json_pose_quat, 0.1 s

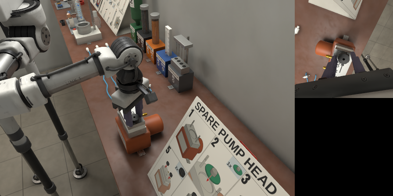R 570 -266 145, 0 1 -100, -64 -77 0, 38. Base. Camera 601 -773 662, 2 75 -66, 100 -7 -5
{"arm": {"position": [0.570, -0.266, 0.145], "rotation": [0.003, -0.941, 0.338, 0.003], "gripper": 0.038}, "base": [0.000, 0.000, 0.000]}

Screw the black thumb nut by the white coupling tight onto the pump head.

{"arm": {"rotation": [0.005, -0.990, 0.144, 0.000], "gripper": 0.018}}
